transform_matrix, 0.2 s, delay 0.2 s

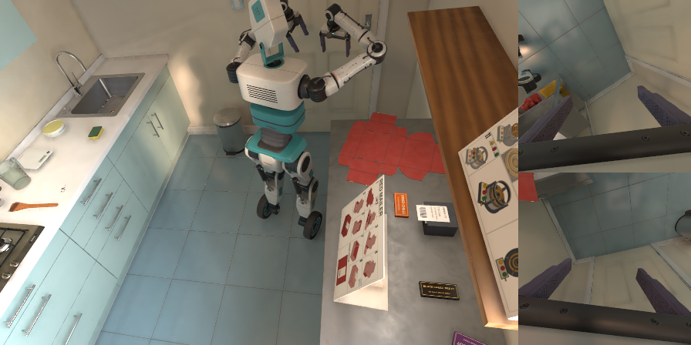R 457 -151 311, 27 6 -96, -1 100 6, 128. L 507 88 312, 27 -23 -93, 96 3 27, 128. Base. Camera -1130 -849 1279, 49 46 -73, 53 -83 -17
right matrix: -0.962 -0.013 0.274 0.457 0.005 0.998 0.065 -0.151 -0.275 0.064 -0.959 0.311; gripper: 0.128
left matrix: 0.036 0.963 0.269 0.507 0.972 0.030 -0.235 0.088 -0.234 0.270 -0.934 0.312; gripper: 0.128
base: 0.000 0.000 0.000

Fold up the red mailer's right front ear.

right matrix: -0.962 -0.013 0.274 0.457 0.005 0.998 0.065 -0.151 -0.274 0.064 -0.960 0.311
left matrix: 0.036 0.963 0.269 0.507 0.971 0.030 -0.235 0.088 -0.234 0.269 -0.934 0.312
base: 0.000 0.000 -0.027
